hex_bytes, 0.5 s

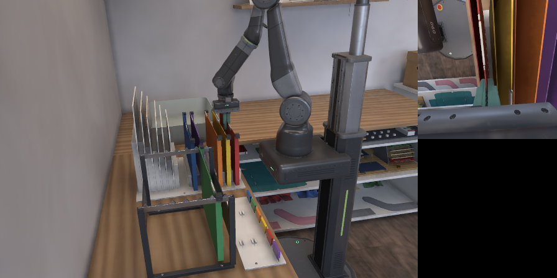R 54 552 1416, 0 100 0, -99 0 -17, 2. Base. Camera 766, -2 40 92, 100 5 0

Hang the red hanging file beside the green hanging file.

7FB7FA3A8800800800FFF800800800
